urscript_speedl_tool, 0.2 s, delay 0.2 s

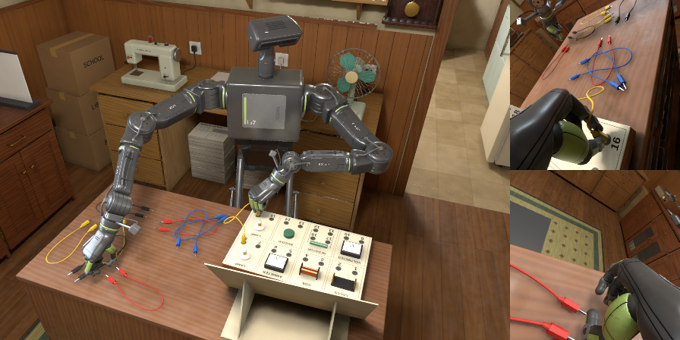R -458 1008 870, 0 100 0, -66 0 -76, 12, tips 17 28 106, 17 66 107, 6 43 74, -10 40 66, -22 39 60. L 23 984 1141, -5 100 2, 91 4 42, 0, tips 12 -37 124, 18 -56 126, 7 -45 63, -10 -43 56, -22 -41 51. Base. Camera 1827, 1 58 82, 100 -1 0

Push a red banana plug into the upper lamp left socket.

speedl(in_tool([0.000, 0.000, 0.000, 0.00, 0.00, 0.00]), a=5) # right
rq_move(224) # right
set_thumb([0.000, 0.000, 0.000]) # right
set_index([0.000, 0.000, 0.000]) # right
set_middle([0.000, 0.000, 0.000]) # right
set_ring([0.000, 0.000, 0.000]) # right
set_little([0.000, 0.000, 0.000]) # right
speedl(in_tool([0.000, 0.004, 0.024, 0.00, 0.00, 0.00]), a=5) # left
rq_move(255) # left
set_thumb([0.000, 0.000, 0.000]) # left
set_index([0.000, 0.000, 0.000]) # left
set_middle([0.000, 0.000, 0.000]) # left
set_ring([0.000, 0.000, 0.000]) # left
set_little([0.000, 0.000, 0.000]) # left
set_base([0.000, 0.000, 0.00])
